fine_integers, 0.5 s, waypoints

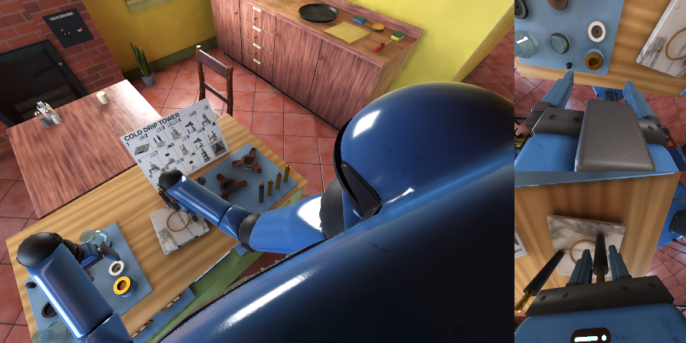R 536 -72 141, 0 0 -100, -99 -17 0, 32. L 502 244 222, 0 0 -100, 0 -100 0, 94. Base. Head -40 56. Camera 85 -45 964, 42 -35 -83, -64 -77 0
53641,-7219,14052,-23969,20287,0,3240,50171,24443,22198,31404,0,32,9400,0,0,0,-6963,9843

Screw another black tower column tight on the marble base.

53653,-7246,13996,-31059,4773,49,3240,50144,24443,22191,31403,0,37,9400,-8,20,2,-6963,9843
